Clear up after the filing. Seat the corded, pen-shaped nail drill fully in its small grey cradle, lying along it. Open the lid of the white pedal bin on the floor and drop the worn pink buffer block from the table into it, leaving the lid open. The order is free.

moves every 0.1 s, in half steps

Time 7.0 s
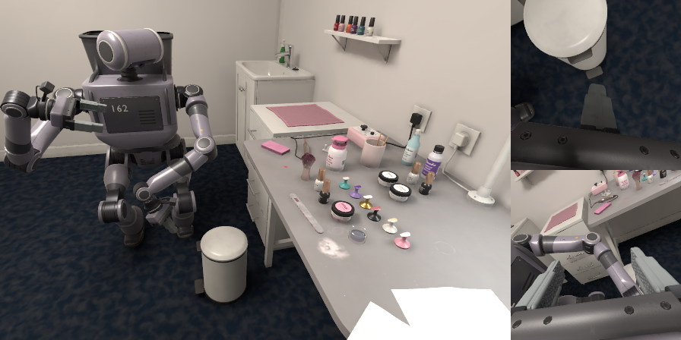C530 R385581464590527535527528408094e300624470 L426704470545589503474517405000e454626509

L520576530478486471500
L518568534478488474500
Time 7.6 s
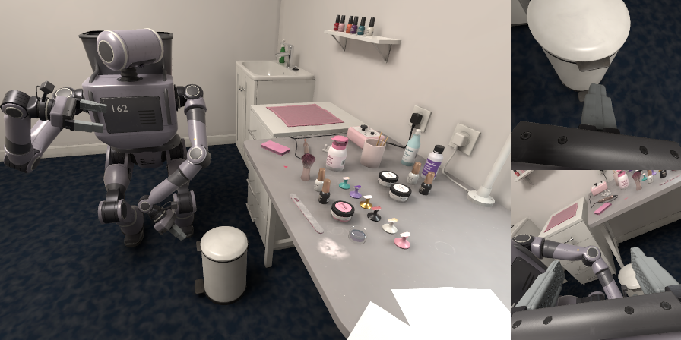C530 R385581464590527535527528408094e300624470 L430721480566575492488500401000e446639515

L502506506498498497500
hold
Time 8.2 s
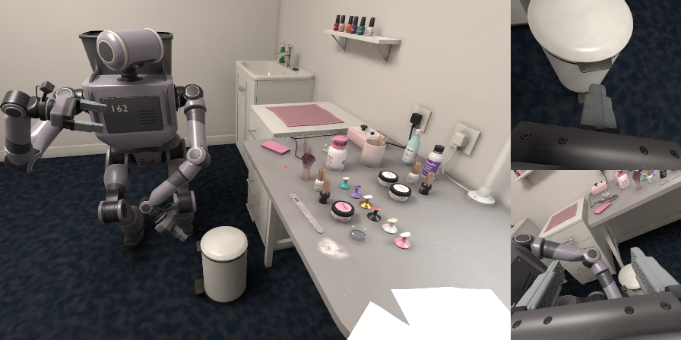C530 R385581464590527535527528408094e300624470 L432723480567574493490500400000e445640515

L527548486500492500500
L536560485501492502500
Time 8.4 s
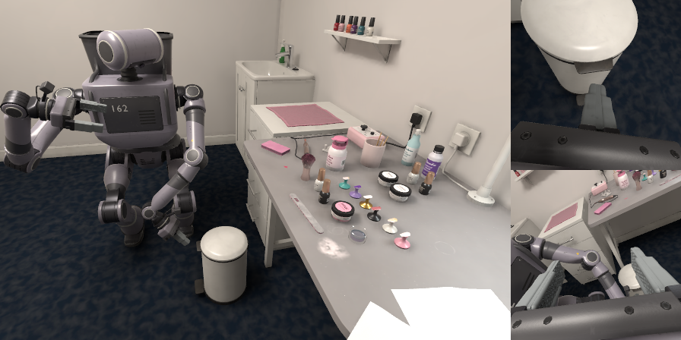C530 R385581464590527535527528408094e300624470 L435729478567574495493500400000e442642517

L539558493500494500500
L534548504500496500500
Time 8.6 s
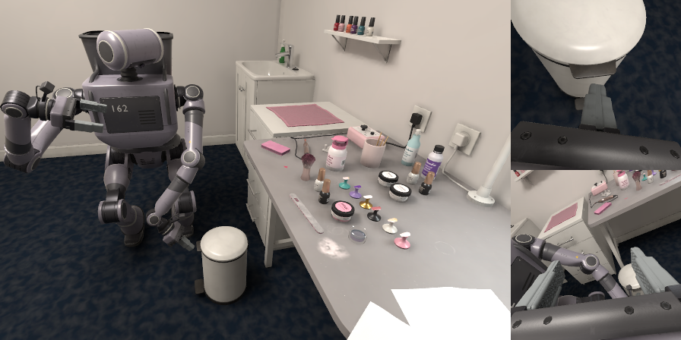C530 R385581464590527535527528408094e300624470 L438734478567574497496500400000e438644518

L530540509
L526530509
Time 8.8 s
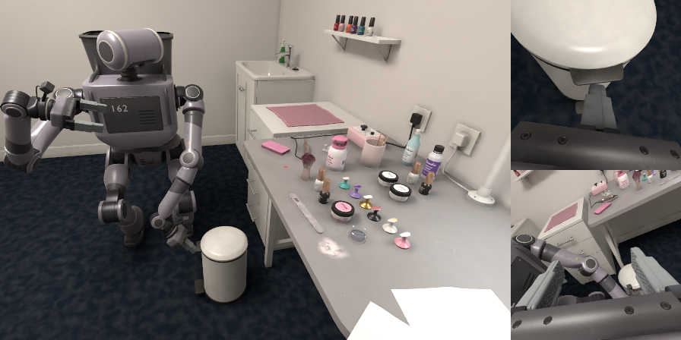C530 R385581464590527535527528408094e300624470 L442739479567574498496500400000e436646520

L513518505
Le504504499
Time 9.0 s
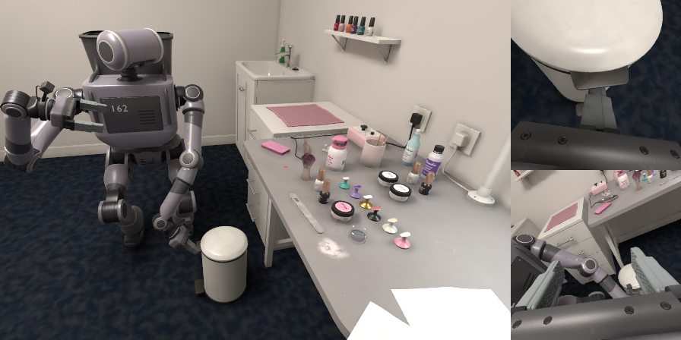C530 R385581464590527535527528408094e300624470 L443741480567574497496500400000e436647521

L500502500
hold
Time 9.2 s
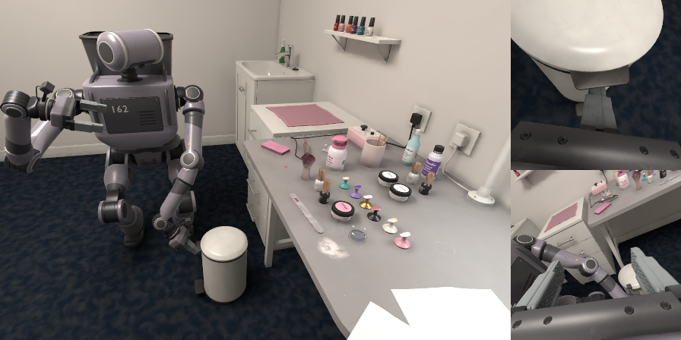C530 R385581464590527535527528408094e300624469 L443741480567574497496500400000e437647521

L500498500
L500484500501500497500
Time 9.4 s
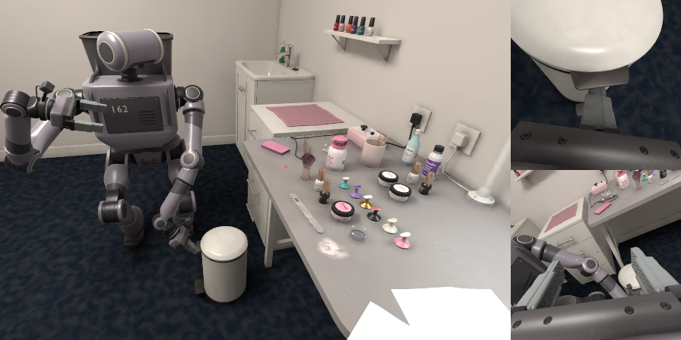C530 R385581464590527535527528408094e300624469 L443741480567574497496500400000e437647521

L500462500499498496500
L507434500499494488500
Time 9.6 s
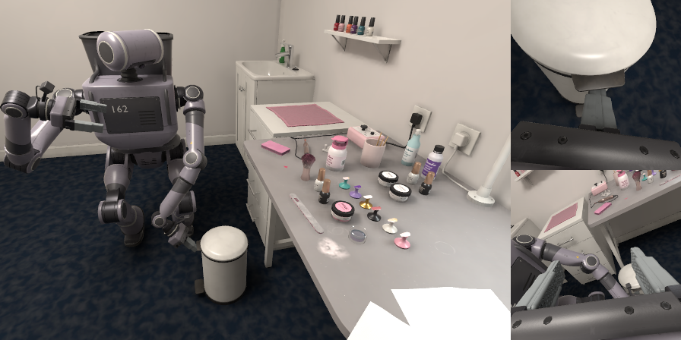C530 R385581464590527535527528408094e300624469 L443735480569573498497500400000e440646519

L516412502500490483500
L532402505501484480500
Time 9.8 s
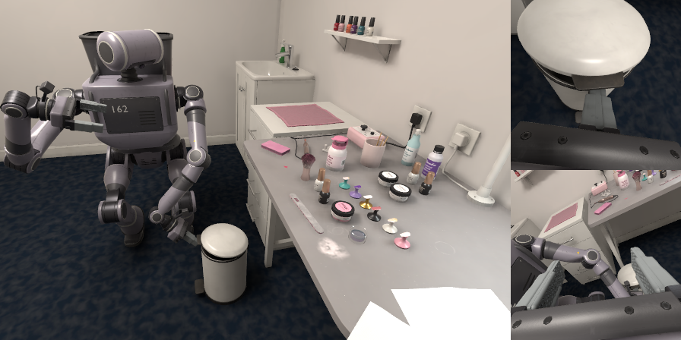C530 R385581464590527535527528408094e300624469 L445725480573568501501500400000e445642517

L547400509500478478500
L554408512501472477500
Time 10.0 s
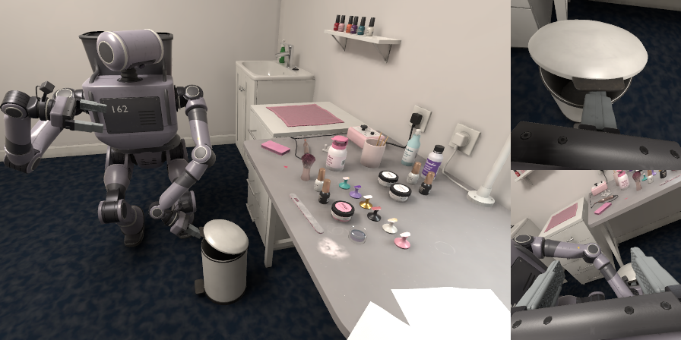C530 R385581464590527535527528408094e300624469 L451714481578562507510499400000e451638515

L554418512503470479500
L548430511505468482500
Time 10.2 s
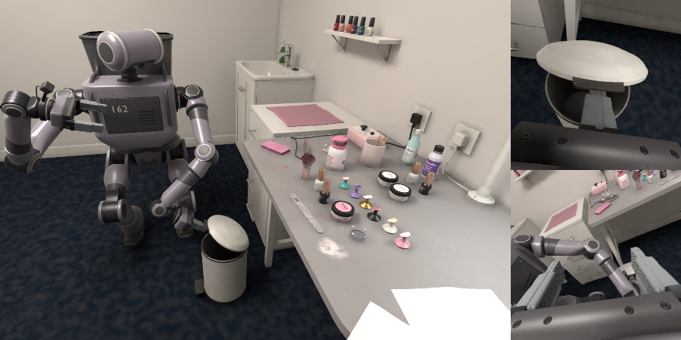C530 R385581464590527535527528408094e300624469 L456706482581556517521500402000e454635514

L544444508504464485500
L542454508505464487500
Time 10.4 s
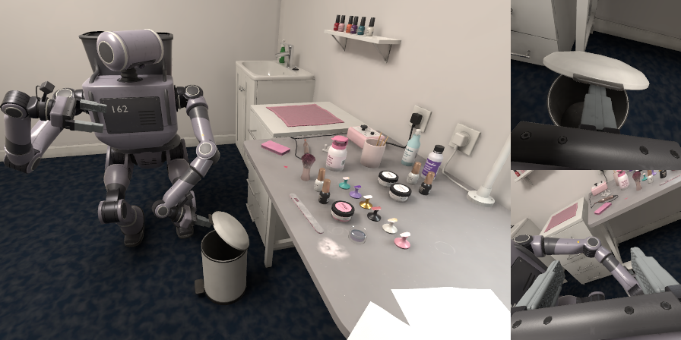C530 R385581464590527535527528408094e300624469 L461700483581551529534500406000e456633513

L543458510505464487500e504476488
L551456511505464489500e512464482
